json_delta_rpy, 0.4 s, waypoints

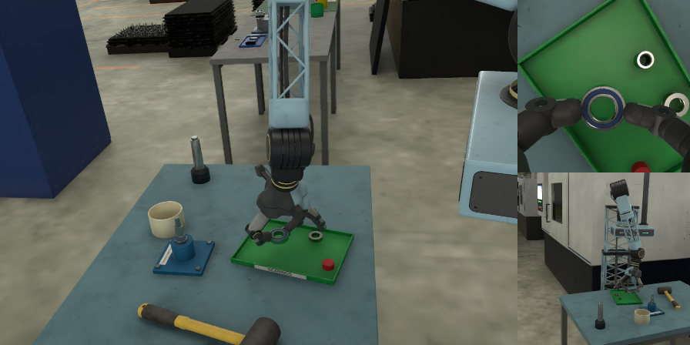R 561 -65 913, 23 -20 -95, -58 -81 3, 38, tips 0 -33 159, 30 107 171, 0 29 160, -30 106 171. Camera 170 774 1591, 40 -78 -48, -91 -41 -9

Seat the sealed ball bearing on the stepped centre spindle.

{"arm": {"position": {"x": 64.1, "y": 36.4, "z": 60.9}, "rotation": {"roll": -0.3, "pitch": 0.3, "yaw": 6.8}, "grip": 0.15, "thumb": {"thumb_x": 0.0, "thumb_y": 16.7, "thumb_z": -7.8}, "index": {"index_x": 0.0, "index_y": -7.1, "index_z": 3.6}, "middle": {"middle_x": 0.0, "middle_y": -25.9, "middle_z": -13.9}, "ring": {"ring_x": 0.0, "ring_y": -11.9, "ring_z": 6.0}}}
